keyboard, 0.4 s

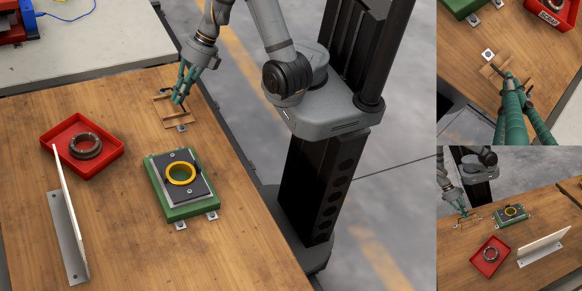R -54 1161 1276, -36 88 -32, -82 -46 -35, 12. Base. Camera 1209, 5 73 68, 100 -6 0

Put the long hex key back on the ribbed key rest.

> f4 x12
